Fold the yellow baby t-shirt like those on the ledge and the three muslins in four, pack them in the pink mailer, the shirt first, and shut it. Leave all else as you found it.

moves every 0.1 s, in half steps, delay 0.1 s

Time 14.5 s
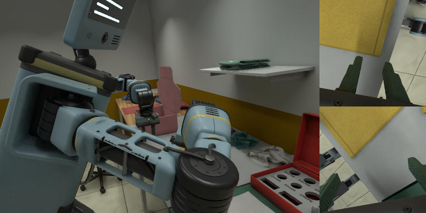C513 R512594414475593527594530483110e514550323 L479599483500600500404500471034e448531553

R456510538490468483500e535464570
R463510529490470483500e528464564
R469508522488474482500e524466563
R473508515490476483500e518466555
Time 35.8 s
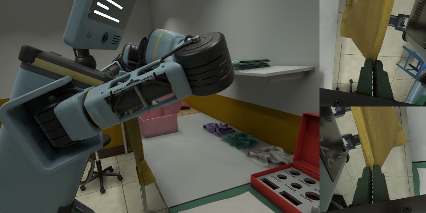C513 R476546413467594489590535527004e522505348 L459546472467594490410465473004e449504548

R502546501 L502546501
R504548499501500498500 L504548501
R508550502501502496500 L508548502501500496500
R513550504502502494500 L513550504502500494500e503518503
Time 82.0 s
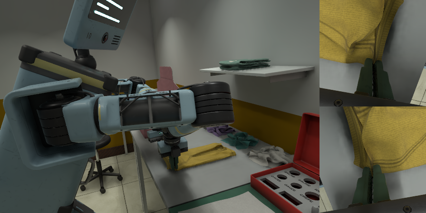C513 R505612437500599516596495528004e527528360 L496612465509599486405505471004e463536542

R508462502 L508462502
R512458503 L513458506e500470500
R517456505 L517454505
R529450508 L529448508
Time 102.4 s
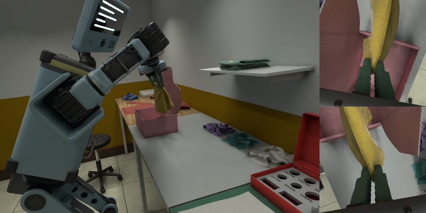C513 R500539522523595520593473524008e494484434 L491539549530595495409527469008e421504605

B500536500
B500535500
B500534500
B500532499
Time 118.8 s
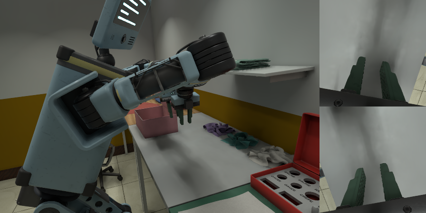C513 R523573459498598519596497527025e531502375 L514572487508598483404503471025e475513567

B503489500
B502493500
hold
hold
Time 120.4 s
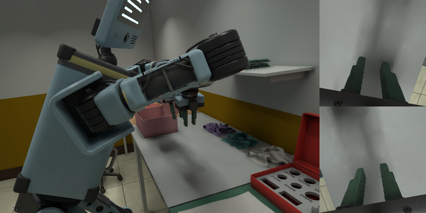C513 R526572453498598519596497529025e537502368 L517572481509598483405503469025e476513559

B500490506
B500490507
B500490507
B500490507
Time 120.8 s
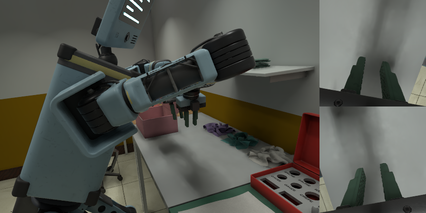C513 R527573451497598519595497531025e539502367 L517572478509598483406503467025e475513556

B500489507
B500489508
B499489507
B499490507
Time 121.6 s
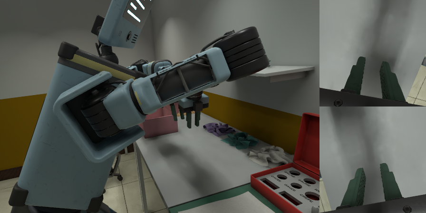C513 R529573447497598518594497535025e545502363 L518572474510598483407503463025e472513550

B500492506
B500493505
B500493504
B500494504
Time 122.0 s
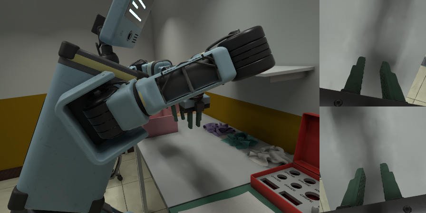C513 R530572446496598518593497536025e547502362 L518572472510598484408503462025e472513547

B500495504
B500496503
B500497502
hold
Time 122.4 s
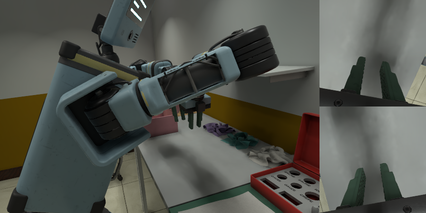C513 R530572445496598518593497537025e548502361 L518572471510598484408503461025e471513545

hold
hold
hold
hold
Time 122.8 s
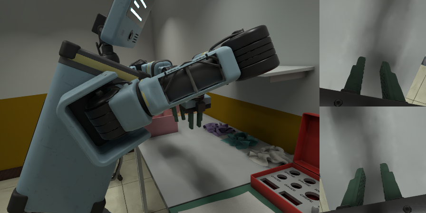C513 R530573445496598518593497537025e549502361 L518572471510598484408503461025e471513545

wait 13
R512512493500502500500 L512512493502500501500
R527524487502504499500 L527524487504498501500
R540534484502508499500 L540532484504498499500
R544538483502508499500 L546534484506498500500
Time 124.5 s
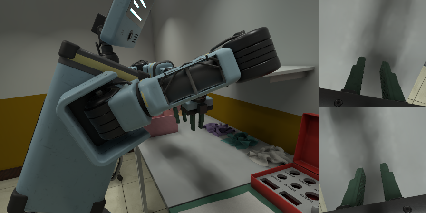C513 R533575443497598519593496536025e549504359 L521575470510598485408503460025e474514543

R547542486502510499500 L547540486506498500500
R553544488504510499500 L553542488506498500500
R558544491505510497500e504526487 L558544491508498500500
R562544494505512497500e505522491 L561546496510498501500e537516458
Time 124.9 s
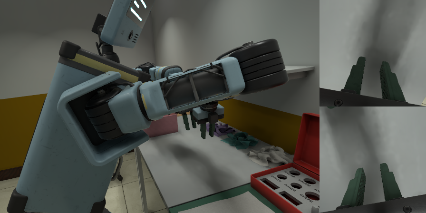C513 R543584440499598521595495530025e550510354 L531583467510599490409505459025e482518536

R562542503505512497500e504526499 L563544503508498500500e535516456
R564540509505512497500e504526507 L566542508508496500500
R566538518504512499500 L568542517506496500500
R568534525502512501500 L570540526506498502500
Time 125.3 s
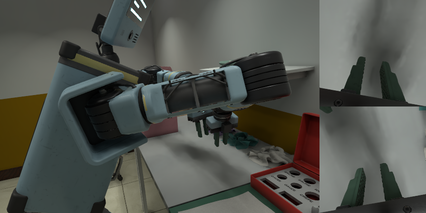C513 R557593441502597525597492521025e551515354 L545593467509600497410507458025e490522526

R569532536501512502500 L571538536503498503500
R568526546501510502500 L571534543501496502500
R563524551501510502500e503526563 L567530550501496502500
R556522553501510502500 L560526552501498502500
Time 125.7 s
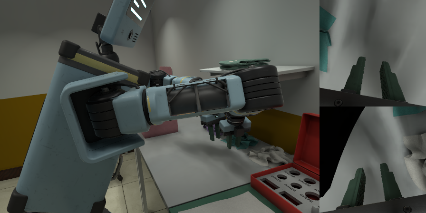C513 R571600448503597525599494513025e553523362 L560601474507600500410506456025e495529518

R548520553501508502500 L548522551499498502500
R538518550501506502500 L537518548499498502500
R528518549501506502500 L528516547499500502500
R521516550 L522514548499500502500
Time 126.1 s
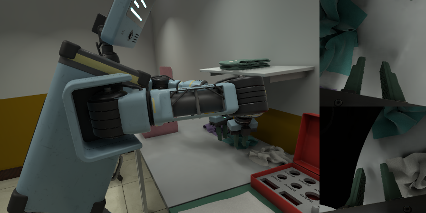C513 R582605459502597526600496507025e552529377 L571606486505600500411504455025e497535512

R514514547500504500500 L516510546499500502500
R510512544499504502500 L511508543
R508510540 L506506537499500502500
R504508530500502500500 L504504532
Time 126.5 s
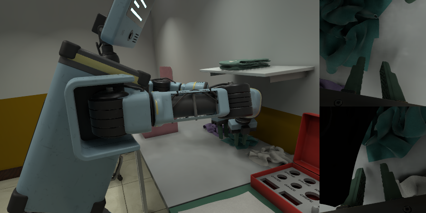C513 R585608469501597526600498504025e549535390 L574609495503600500411502455025e498538509

R501504517500502500500 L503502518
hold
hold
hold
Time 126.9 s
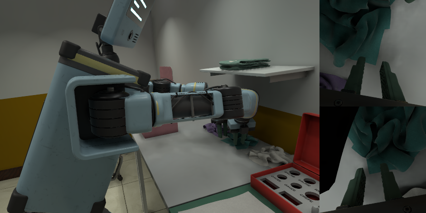C513 R586609474501597526600498503025e546537395 L575609500502600499411502455025e498539508

hold
hold
hold
L502500501
hold
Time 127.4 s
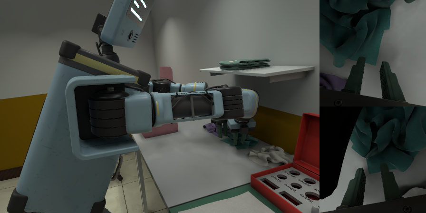C513 R586609474501597526600498503025e547537395 L575609500502600500411502455025e498539508

hold
hold
R502504501 L502504501
R504508499 L505508504
R507512498 L507512506
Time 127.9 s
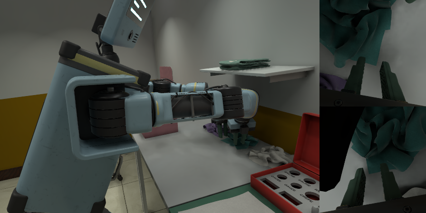C513 R586609474501597526600498503025e546537395 L575609500502600500411502455025e499540507

R507514498 L507514506
R504516499 L505516504
R502514501 L503514503
R502512499 L501512502
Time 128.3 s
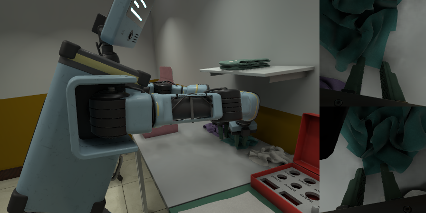C513 R587612473501597526600498503025e546539396 L577612501502600500411502455025e500542503

R502512501 L502512501498500499500
R500510500 L500510500
R500506500 L500508500500500500500
L500504500500500500497
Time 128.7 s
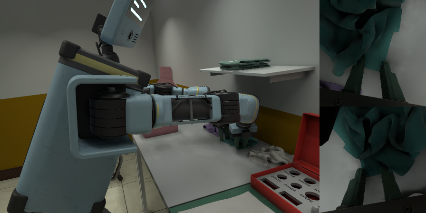C513 R587614473501597526600498503025e545541397 L577615501502600499411502455025e500544501

R500502500
hold
hold
R500500500500500500497
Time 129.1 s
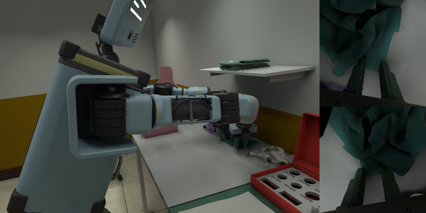C513 R587615473501597526600498503025e545541397 L577615501502600499411502455023e500544500

hold
hold
L500504500500500500503
R502502501
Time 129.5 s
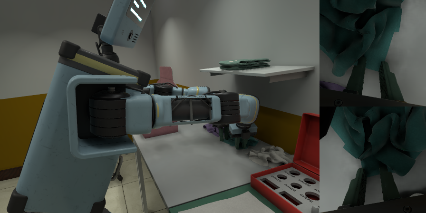C513 R587615473501597526600498503022e545541397 L577615501502600499411502455023e500544500

R502504501
R500504500500500500503 L500504500500500500497
hold
hold
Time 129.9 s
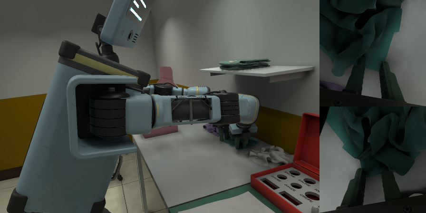C513 R588615473501597526600498503025e545541397 L577615501502600499411502455023e500544500

R500504500500500500490 L500504500500500500491
R500504500500500500490
R500504500500500500491 L502504501500500500503
hold
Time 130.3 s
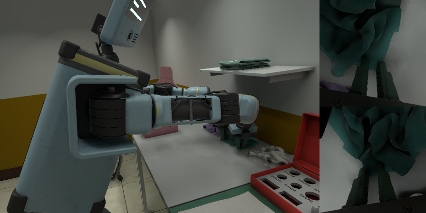C513 R587615473501597526600498503015e545541397 L577615501502600499411502455014e500544500

R500504500500500500506
R500504500500500500506 L500504500500500500495
hold
R502504501500500500497 L500504500500500500494
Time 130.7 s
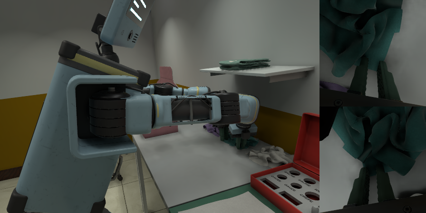C513 R587615473501596526600498503013e545541397 L577615501502600499411502455012e500544499

R502504499500500500494 L500504500500500500494
hold
R500504500500500500509 L500504500500500500509
R500504500500500500495 L500504500500500500495
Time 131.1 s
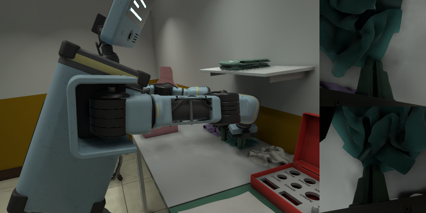C513 R587615473501596526600498503004e545541397 L577615501502600499411502455005e500544500

hold
hold
hold
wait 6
R498498499e504490501 L498498499
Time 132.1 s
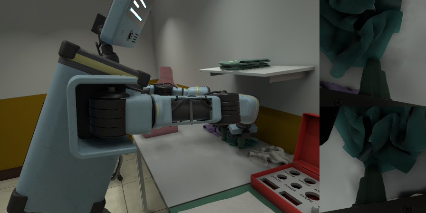C513 R587615473501596526600498503000e545541397 L577615501502600499411502455000e500544500

R496492499 L496492499
R496484499 L496484499
R495480496 L497482497
R492482498 L497484495
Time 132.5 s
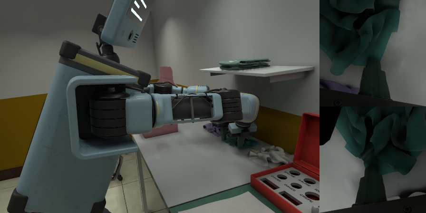C513 R587613473501596526600498503000e546539396 L576613501502600499411502455000e499542504

R494486498 L497486497e499484512
R498492499 Le500486508
hold
hold
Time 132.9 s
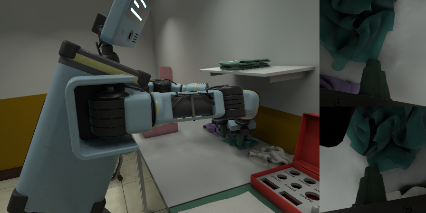C513 R586610473501596526600498503000e547536394 L576610500503600499411502455000e499539506

hold
R500498500 L500498500
R500496500 L500496500
Re505502497 Le500504515
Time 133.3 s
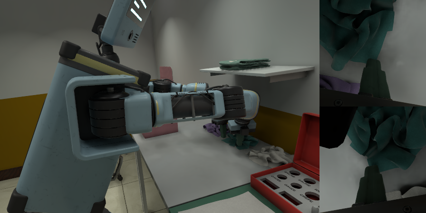C513 R586610473501596526600498503000e547537394 L576610500502600499411502455000e499540506

Re510508493 Le500510523
Re513512491 Le501514525
R499496502e510510493 L502496501e500510521
Re508512494 Le501510517
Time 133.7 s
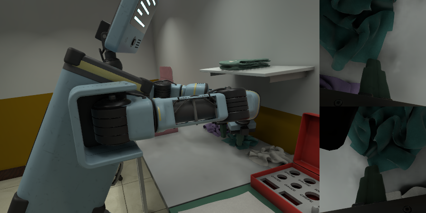C513 R586610473501596526600498503000e549538392 L576610500502600499411502455000e499541510

R500500500e507510496 L500500500e501510513
Re505508497 Le500508508
hold
hold
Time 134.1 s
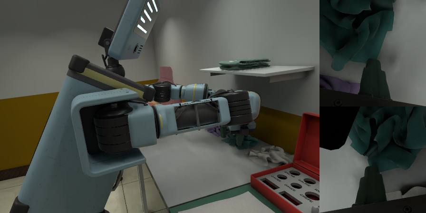C513 R586610473501596526600498503000e550540391 L576610500502600499411502455000e499543513

hold
hold
R508502500498498501540 L505502504500500500540
R519502499498498501540 L510504507502502501540
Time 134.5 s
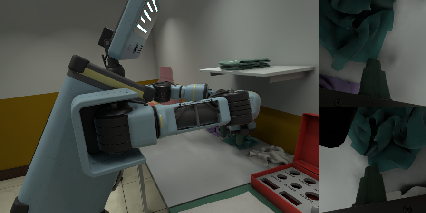C513 R586610473501597526600498503000e550540391 L576610500502600499411502455000e499543513

R523504500498498501540 L516504509502502501536
R525504499496496501530 L517506507502502501500
R521506500496496501500 L513506506501504502500
R515508500496496501500 L509506505
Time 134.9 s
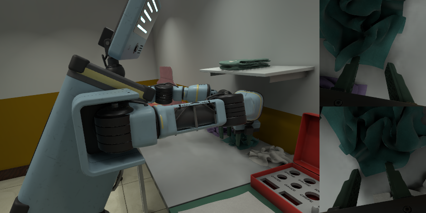C513 R591610472499597523600500505042e548542396 L579611502502600500410502456042e501545507

R506508500 L506508502
R502508501 L502510501
R500512500500500500500 L500512500
R500512500 L499512502
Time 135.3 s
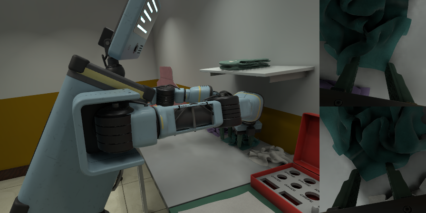C513 R592612472498598522600500507042e546544400 L580613502501600501409501458042e503547500

hold
hold
R500500500
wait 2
R500506500 L502504501
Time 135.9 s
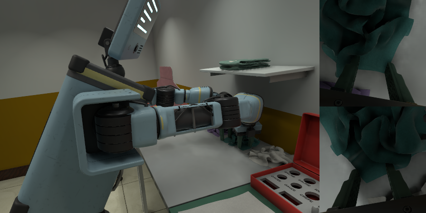C513 R592613472498598522600500507042e546545401 L580614503501600501409501457042e503548500

R500510500 L500508500
R500510500 L501510498
R500508500 L500506500
hold
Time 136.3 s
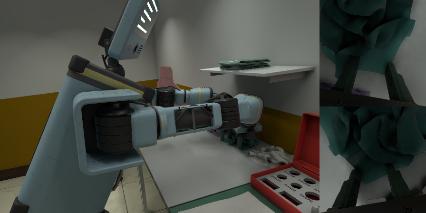C513 R592615472498598522600500507042e546546401 L580615503501600501410501457042e503548498

L500506500
hold
hold
R500508500499500502494 L500506500500502500494
hold
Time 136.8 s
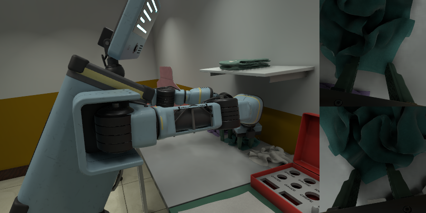C513 R592615472499598522600500507042e546546401 L580615502501600501409501458042e503548498

L502506501500500500500
R498506499
R498506499499500502497 L500506500500500500497
hold
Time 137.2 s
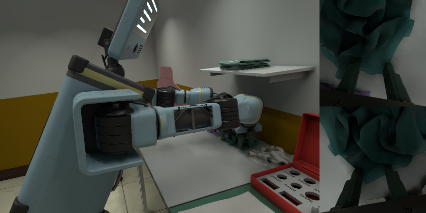C513 R592615472499598522600500507033e546546401 L580615502501600501409501458033e503549498

hold
hold
R498506499500498500495 L500506500500500500495
hold
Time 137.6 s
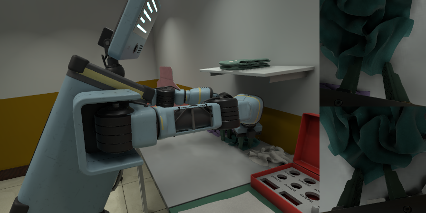C513 R592615472499597522600500507029e546546401 L580615502501600501409502458029e503548499

R498506499499500502500
hold
R498506499499500502496 L502506501500500500496
hold
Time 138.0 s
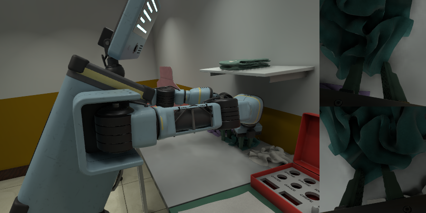C513 R592615472499597522600500507025e546546401 L580615502501600501409502458025e503548499

L500506500
hold
R500506500500500500496 L500506500500500500496
hold
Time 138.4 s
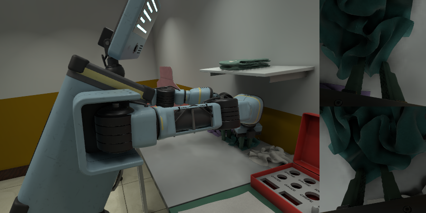C513 R592615472499597522600500507021e546546401 L580615502502600501409502458021e503548499

hold
hold
R498506499498500501496 L500506500500500500496
hold
hold
